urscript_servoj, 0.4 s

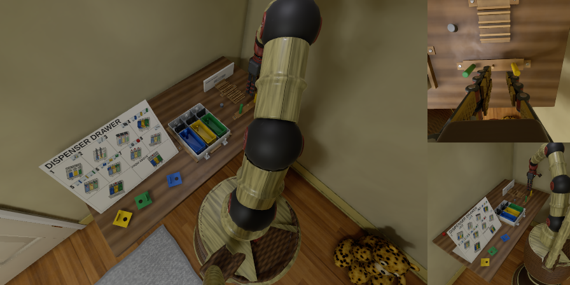R joints 51 23 25 81 1 52 -52, 432 -482 129, -1 2 -100, 1 -100 -2, 28. Torso joints 203. Base. Camera 26 141 858, 36 -32 -87, -66 -75 0
servoj([0.8821, 0.3990, 0.4404, 1.4157, 0.0138, 0.9016, -0.9015])
rq_move(201)
set_torso([0.203])
set_base([0.000, 0.000, 0.0000])

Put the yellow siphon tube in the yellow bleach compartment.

servoj([0.9243, 0.4599, 0.4145, 1.3410, 0.0036, 0.9287, -0.9373])
set_base([0.000, 0.000, -0.0001])
